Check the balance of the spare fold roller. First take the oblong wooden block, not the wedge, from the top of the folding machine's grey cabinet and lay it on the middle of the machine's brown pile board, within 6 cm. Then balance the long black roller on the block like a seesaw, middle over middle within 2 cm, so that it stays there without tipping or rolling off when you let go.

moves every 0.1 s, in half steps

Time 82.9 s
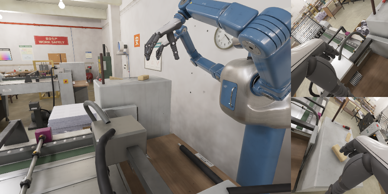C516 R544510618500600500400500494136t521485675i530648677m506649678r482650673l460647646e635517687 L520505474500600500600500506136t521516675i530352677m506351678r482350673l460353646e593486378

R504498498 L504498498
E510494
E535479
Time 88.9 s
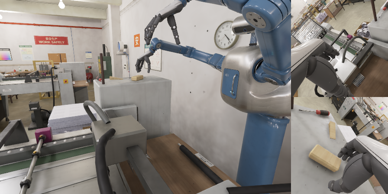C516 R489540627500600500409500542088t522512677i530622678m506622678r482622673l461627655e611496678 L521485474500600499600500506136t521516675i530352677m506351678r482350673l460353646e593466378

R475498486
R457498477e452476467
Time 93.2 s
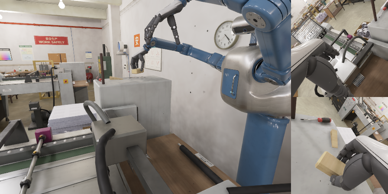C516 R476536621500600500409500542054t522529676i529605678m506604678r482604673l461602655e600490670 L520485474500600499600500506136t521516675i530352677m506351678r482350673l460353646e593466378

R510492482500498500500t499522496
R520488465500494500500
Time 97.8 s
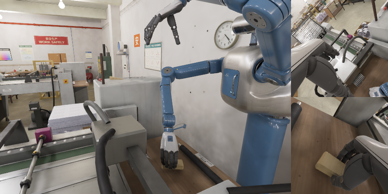C516 R542674469501600501497501400054t521529676i529604678m506604678r482604673l461602655e546545587 L520485473500600500600500506136t521516675i530352677m506351678r482350673l460353646e593466378

R503514505e506526502
hold
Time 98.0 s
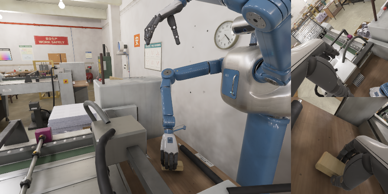C516 R541677470501600501496501400054t521528677i529604678m506604678r482604673l461602655e547549587 L520485473500600500600500506136t521516675i530352677m506351678r482350673l460353646e593466378

hold
hold
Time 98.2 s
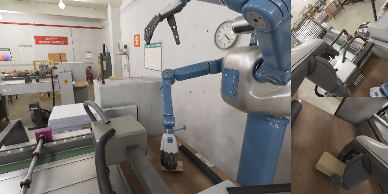C516 R541676469500600500496500400054t521528677i529604678m506604678r482604673l461602655e547549588 L520485473500600500600500506136t521516675i530352677m506351678r482350673l460353646e593466378

L503498503
hold
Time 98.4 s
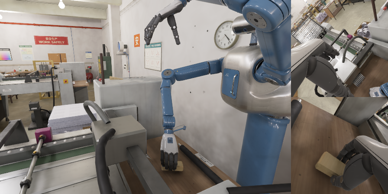C516 R541676469500600500496500400054t521528677i529604678m506604678r482604673l461602655e547549588 L520485473500600500600500506136t521516675i530352677m506351678r482350673l460353646e593466378

hold
R504498508
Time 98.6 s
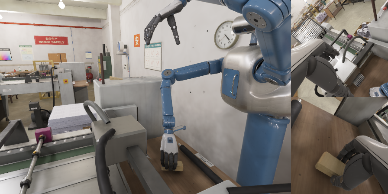C516 R541676469500600500496500400054t521528677i529604678m506604678r482604673l461602655e547549588 L520486473500600500600500506136t521516675i530352677m506351678r482350673l460353646e593466378

R503498509t501522495
hold
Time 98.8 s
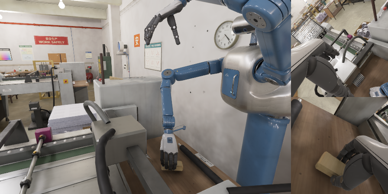C516 R541677470500600500496500400054t521528676i529604678m506604678r482604673l461602655e547549588 L520485473500600500600500506136t521516675i530352677m506351678r482350673l460353646e593466378

hold
hold
R506498502
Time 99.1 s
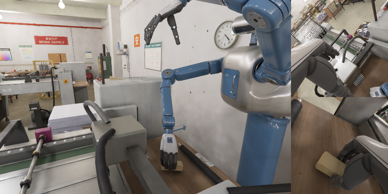C516 R541677470500600500496500400054t521529676i529604678m506604678r482604673l461602655e547549588 L520485473500600500600500506136t521516675i530352677m506351678r482350673l460353646e593466378

R506502502e501508496
R505506504e504516501
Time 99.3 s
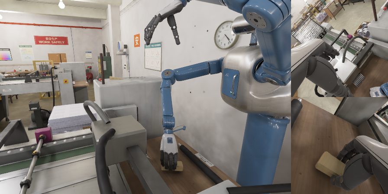C516 R541677470500600500496500400054t521529676i529604678m506604678r482604673l461602655e547550589 L520486473500600500600500506136t521516675i530352677m506351678r482350673l460353646e593466378

R505510504e506524502
R503508503e506522502
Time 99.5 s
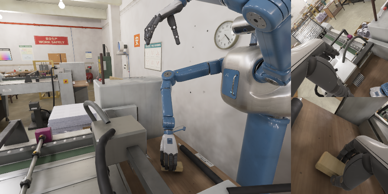C516 R541679470500600500496500400054t521529676i529604678m506604678r482604673l461602655e548552589 L520485473500600500600500506136t521516675i530352677m506351678r482350673l460353646e593466378

R506510502
R503508503
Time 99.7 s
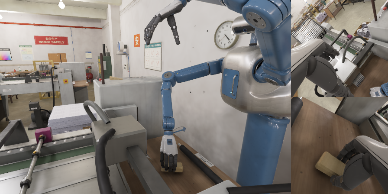C516 R541680470500600500496500400054t521529676i529604678m506604678r482604673l461602655e549554590 L520485473500600500600500506136t521516675i530352677m506351678r482350673l460353646e593466378

R504508501
R506508502
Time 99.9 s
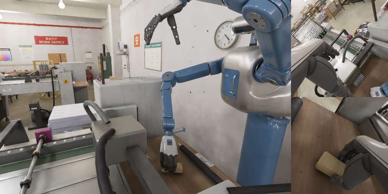C516 R541681470500600500496500400054t521529676i529604678m506604678r482604673l461602655e549555590 L520485473500600500600500506136t521516675i530352677m506351678r482350673l460353646e593466378

R506510502
R505508504
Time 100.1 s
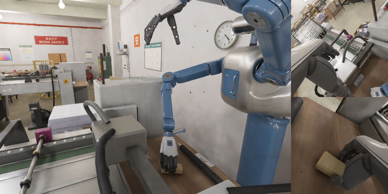C516 R541682470500600500496500400054t521528676i529604678m506604677r482604673l461602655e549556589 L520485473500600500600500506136t521516675i530352677m506351678r482350673l460353646e593466378

R503508503
R503496503
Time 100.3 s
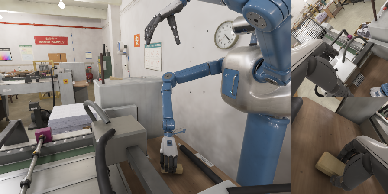C516 R541682470500600500496500400054t521528676i530604678m506604677r482604673l461602655e549556589 L521485473500600500600500506136t521516675i530352677m506351678r482350673l460353646e593466378

hold
hold
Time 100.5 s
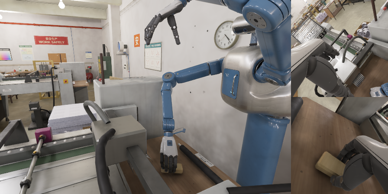C516 R541682470500600500496500400054t521528676i530604678m506604677r482604673l461602655e549556589 L520486473500600500600500506136t521516675i530352677m506351678r482350673l460353646e593466378

hold
R506496502
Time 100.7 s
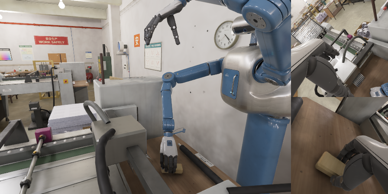C516 R541682470500600500496500400054t521528676i530604678m506604677r482604673l461602655e549556589 L520486473500600500600500506136t521516675i530352677m506351678r482350673l460353646e593466378

hold
hold
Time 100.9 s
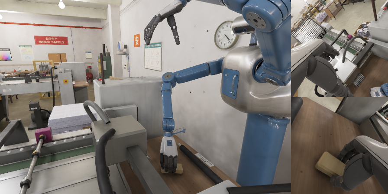C516 R541682470500600500496500400054t521528676i530604678m506604677r482604673l461602655e549556589 L520486473500600500600500506136t521516675i530352677m506351678r482350673l460353646e593466378

R505498504
R505500504t501513498i500494499m500496499r500499500
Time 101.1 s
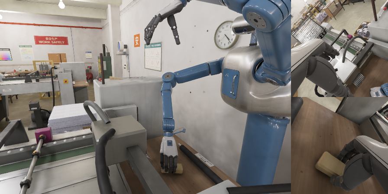C516 R541682470500600500496500400054t521528676i530604678m506604677r482604673l461602655e549556589 L520485473500600500600500506136t521516675i530352677m506351678r482350673l460353646e593466378

Rt500501500i500499500m500499500r500499500
R504500501t500499500i500501500m500501500r500501500l500501500
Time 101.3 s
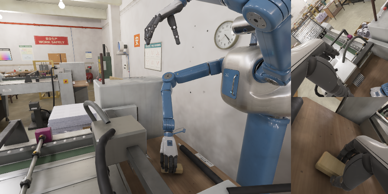C516 R541682470500600500496500400056t522527676i530604678m506604677r482604673l461602655e549556590 L521485473500600500600500506136t521516675i530352677m506351678r482350673l460353646e593466378

hold
Rt499500500i500501500m500501500r500502500l500502500
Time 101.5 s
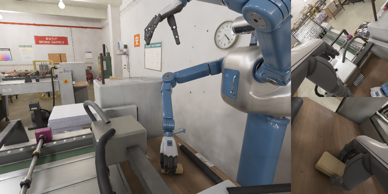C516 R541682470500600500496500400058t522526676i530605678m506605677r482605673l461602655e549556589 L520485473500600500600500506136t521516675i530352677m506351678r482350673l460353646e593466378

Ri500501500m500502500r500502500l500502500
Rt500496500i500505500m500505500r500505500l500505500
Rt500492500i500508500m500508500r500509500l500511500
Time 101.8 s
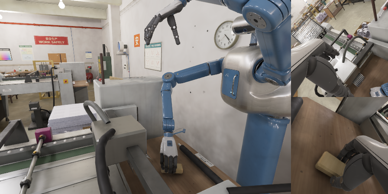C516 R541683470500600500496500400061t521525676i530607678m506608678r482607673l461605655e549557589 L520486473500600500600500506136t521516675i530352677m506351678r482350673l460353646e593466378

Rt500491500i500509500m500508500r500510500l500514500
Rt500495500l500511500
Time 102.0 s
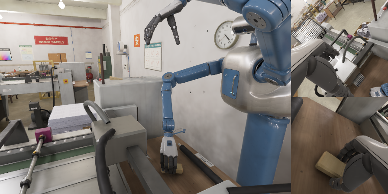C516 R541683470500600500496500400073t521519677i530613678m505613678r482614673l461615656e549557589 L520485473500600500600500506136t521516675i530352677m506351678r482350673l460353646e593466378

Rm500503500
hold
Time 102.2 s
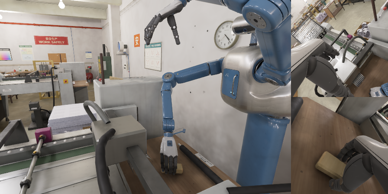C516 R541683470500600500496500400078t521517676i530616678m505616678r482617673l461620655e549557589 L520485473500600500600500506136t521516675i530352677m506351678r482350673l460353646e593466378

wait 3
R506490502e499488491 L503490503e495496503
R506474502e499472491 L503474503e495482503
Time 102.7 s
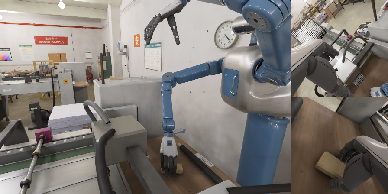C516 R541682470500600500496500400078t521517676i530616678m505616678r482617673l461620655e549556589 L520485473500600500600500506136t521516675i530352677m506351678r482350673l460353646e593465378

R504456501e498456493 L505456504e494466504
R505444504e497448497 L507444504e494458506
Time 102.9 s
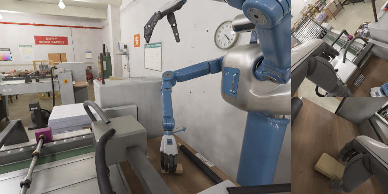C516 R541680470500600500496500400078t521517676i530616678m505616678r482617673l461620655e549552589 L520482473500600500600500506136t521516675i530352677m506351678r482350673l460353646e593462378

R505446504e497450497 L505446504e494458506
R506450502e497454495 L503450505e492460506
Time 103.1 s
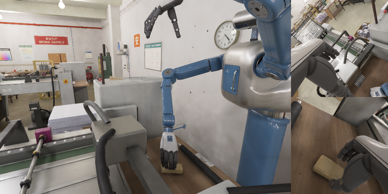C516 R541673470500600500496500400078t521517676i530616678m505616678r482617673l461620655e549547590 L520476473500600500600500506136t521516675i530352677m506351678r482350673l460353646e594457378

R506456502e499456491 L503456505e492462504
R506454502e499454491 L503456505e492460504
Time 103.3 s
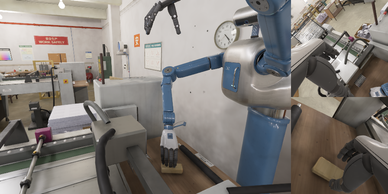C516 R541669470500600500496500400078t521517676i530616678m505616678r482617673l461620655e549543590 L520472473500600500600500506136t521516675i530352677m506351678r482350673l460353646e593453379

R506458502e499456491 L503460503e493462502
R506470502e500464487 L503470503e494466500
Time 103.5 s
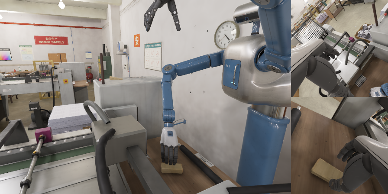C516 R541664470500600500496500400078t521517676i530616678m505616678r482617673l461620655e549539590 L520467473500600500600500506136t521516675i530352677m506351678r482350673l460353646e593448379

R506486502 L505484504
hold
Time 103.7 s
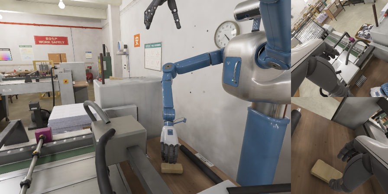C516 R541662470500600500496500400078t521517676i530616678m505616678r482617673l461620655e549536589 L520465473500600500600500506136t521516675i530352677m506351678r482350673l460353646e593445378

hold
hold
